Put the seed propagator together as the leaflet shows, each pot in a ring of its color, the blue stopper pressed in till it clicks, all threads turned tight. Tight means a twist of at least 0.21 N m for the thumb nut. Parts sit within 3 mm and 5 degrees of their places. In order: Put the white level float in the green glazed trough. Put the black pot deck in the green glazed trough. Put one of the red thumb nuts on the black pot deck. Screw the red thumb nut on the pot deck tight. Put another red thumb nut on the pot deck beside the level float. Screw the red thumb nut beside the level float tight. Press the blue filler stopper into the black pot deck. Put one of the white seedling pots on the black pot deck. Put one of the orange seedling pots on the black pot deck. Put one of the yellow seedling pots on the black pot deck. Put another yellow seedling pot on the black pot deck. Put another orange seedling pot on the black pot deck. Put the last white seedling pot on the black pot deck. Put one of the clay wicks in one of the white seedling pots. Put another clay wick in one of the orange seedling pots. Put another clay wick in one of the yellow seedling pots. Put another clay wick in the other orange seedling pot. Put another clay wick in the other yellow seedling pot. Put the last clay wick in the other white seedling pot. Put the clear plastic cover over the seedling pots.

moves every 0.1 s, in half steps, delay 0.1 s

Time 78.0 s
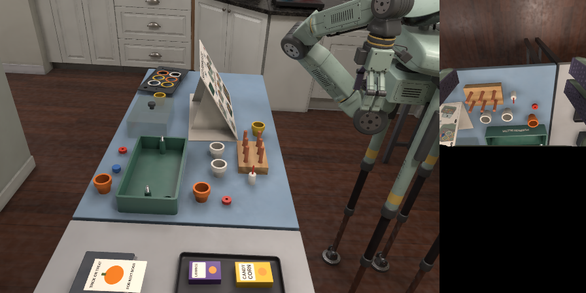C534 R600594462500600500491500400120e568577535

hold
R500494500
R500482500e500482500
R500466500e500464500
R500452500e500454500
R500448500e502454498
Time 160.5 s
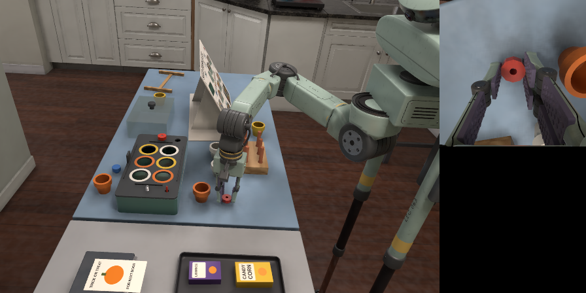C534 R512664443500600500402500520027e556605523

R496430499500424500500
R487432495500412500500
R476434493500410500500
R465442487502412500500e472468475
R454450483502412500500e469458469
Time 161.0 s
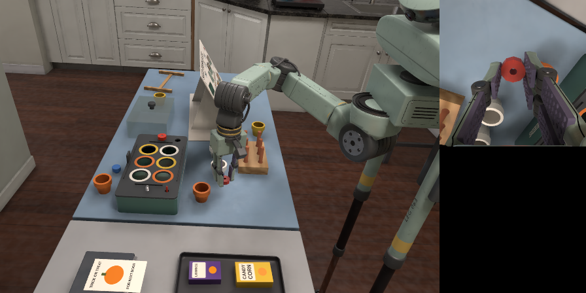C534 R509647442500600500412500452027e553601520

R443462479500408500500e468456464
R436472478500408500500e462478463
R434480477500410500500e453500459
R434484475500410500500e461486459
R432488475500410502500e463484457
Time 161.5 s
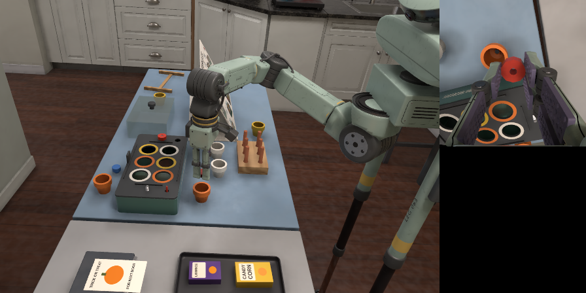C534 R492638436501600500478500402027e543594511

R432486477498412502500e463500460
R439488480498420502500
R452492483500432502500
R471496489500460502500
R491498496500488502500
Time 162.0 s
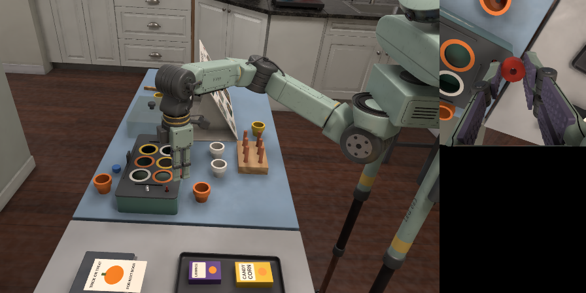C534 R477635431501600500548500412027e533594499

R498500500500498502500
hold
B501500500
B510498500
B525494500
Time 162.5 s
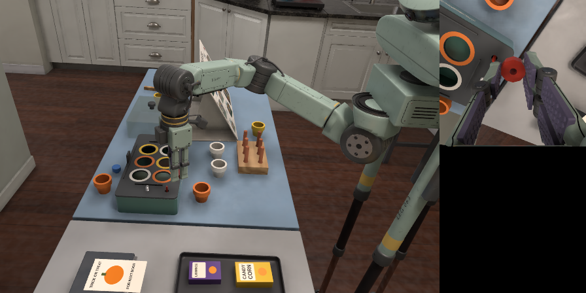C534 R476635430500600500550500413027e532594498

B539491499
B544490499
B541490500
R502498500 B529493500
B513497500
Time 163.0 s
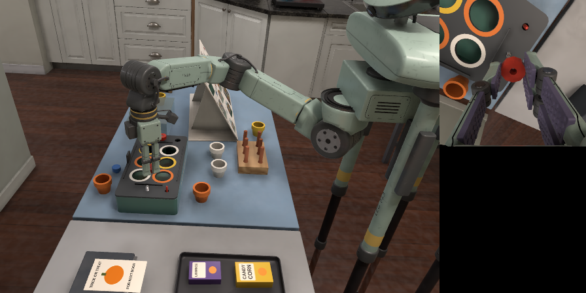C534 R455636436500600500549500413027e514594503

hold
hold
hold
hold
hold
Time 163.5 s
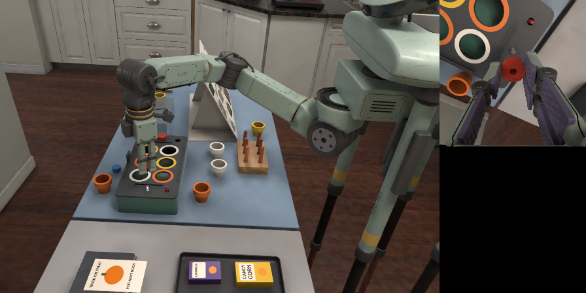C534 R454635436500600500549500413027e511594504

hold
hold
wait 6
R500524500
R502550500
R502562502
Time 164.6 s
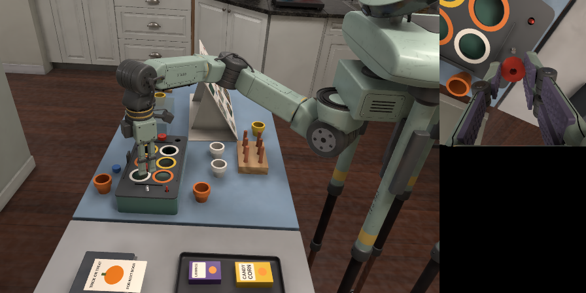C534 R454637436500600500549500413027e511595504

R502560502
R500548500
R500536500
R500518500
hold
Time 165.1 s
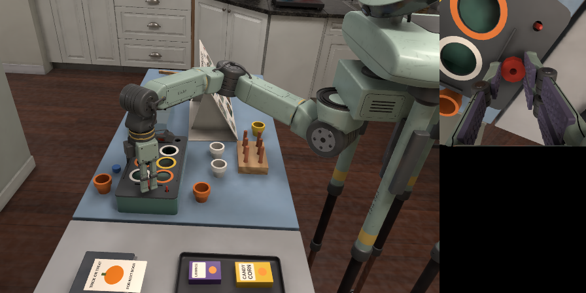C534 R455651437500600500549500413027e511602506

hold
R500504500500544500500
R500504500500590500500
R500504500500604500500
R500504500500606500500
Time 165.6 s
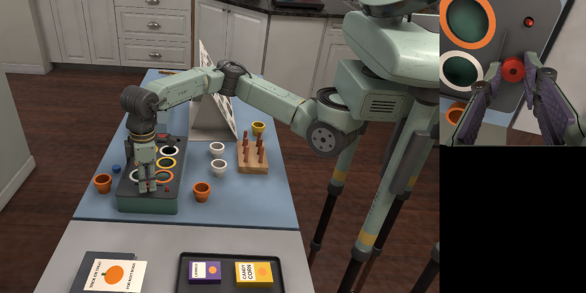C534 R455651437500600500519500402027e511601507

R500504500500608500500
R500504500500608500500
R500504500500606500500
R500504500500608500500
R500504500500608500500
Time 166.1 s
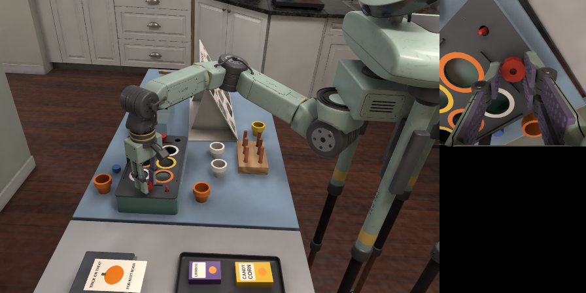C534 R455651437500600500428500430027e512596507

R500504500500608500500
R500504500500606500500
R500504500500606500500
R500504500500608500500
R500504500500608500500
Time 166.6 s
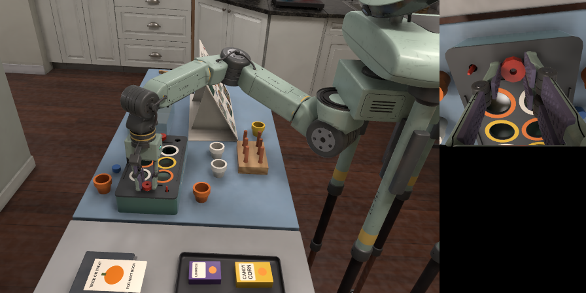C534 R455652436500600500402500522027e513591506

R498504500500606500500
R498504500502606500500
R498504500502606500500e501486494
R498504500500608500500e498506500
R498504500500606500500
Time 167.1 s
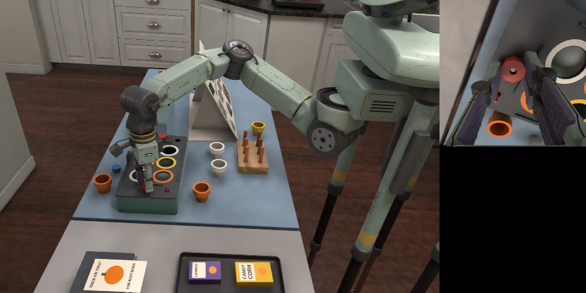C534 R455652436500600500467500594027e514585505

R498504500500608500500e499494496
R498504500500608500500e496512503
R498504500500610500500
R498504500500610500500e502494498
R498504500502608500500e498506500
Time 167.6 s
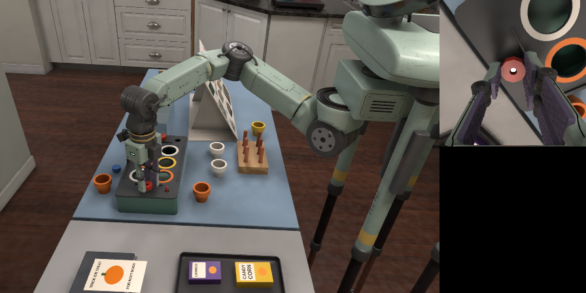C534 R455652436500600500561500579027e514586505

R498504500500606500500
R498504500500608500500
R498504500500608500500
R498504500500598500500e505482495
R498504500500562500500
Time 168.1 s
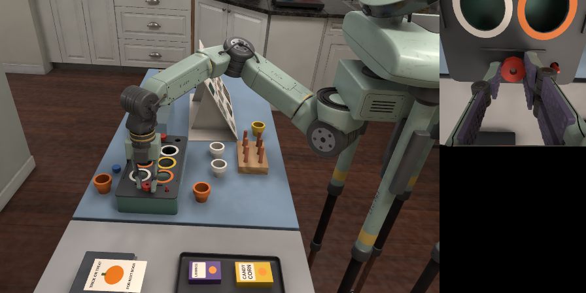C534 R455652436500600500600500491027e515582504

R500504500500522500500
hold
hold
R498504500500500500510
R498504500500492500508
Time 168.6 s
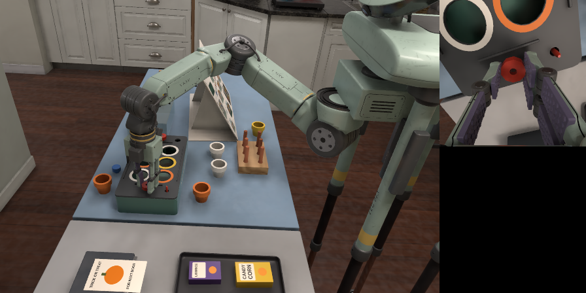C534 R455652436500600500594500465027e515581503

R500502500500454500500
R502498500500416500500
R500500500500398500500
R500502500500394500500
R500500500500392500500
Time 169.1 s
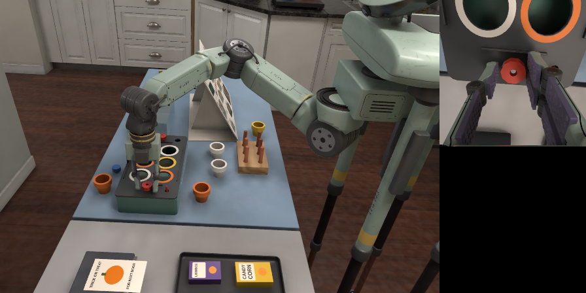C534 R455652437500600500599500516035e514585505

R500500500500392500500
R500500500500394500500
R500500500500394500500
R500500500500394500500
R500500500500392502500
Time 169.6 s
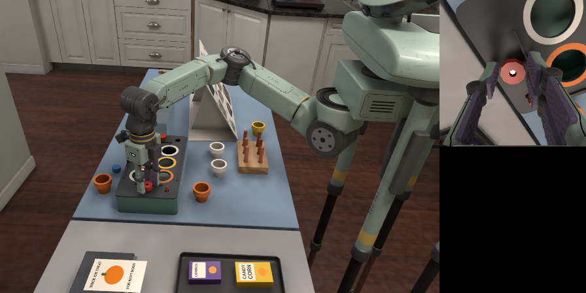C534 R455652437500600500539500592035e513591506

R500502500500394500500
R500500500500392500500
R500500500500396500500e494524501
R502500500500392500500
R500500498500394500500
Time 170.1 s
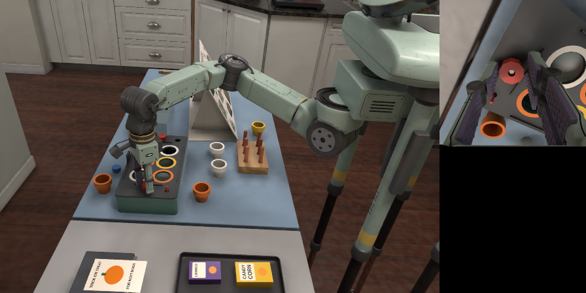C534 R455652437500600500442500582035e512597507

R500502500500394500500
R500500500500394500500
R500500500500394500500
R500500500500392500500
R500500500500392500500
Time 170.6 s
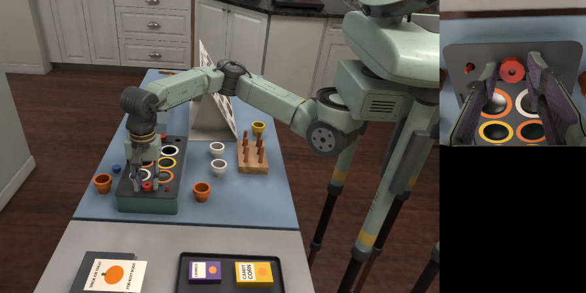C534 R455652436500600500400500495035e511601507

R500500500500392500500
R502500500500394500500
R500500500500394500500
R500500500500392500500
R500502500500394500500
